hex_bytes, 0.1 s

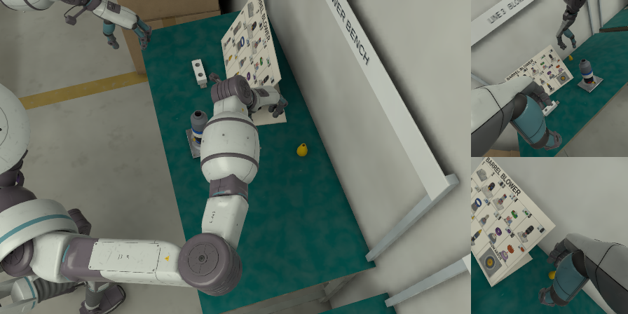R 61 1137 729, 0 100 -2, 86 1 52, 64, tips 21 16 153, 30 100 155, 6 100 155. L -366 1066 966, 0 100 -1, -100 0 -4, 69, tips 22 -13 154, 30 -103 155, 6 -103 155. Base. Camera 1340, -2 89 46, 100 2 0

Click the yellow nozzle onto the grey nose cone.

7468C788B8057FD78C7648008008008008008008008008008008008008008008006A3800800800800800800800800800800800800
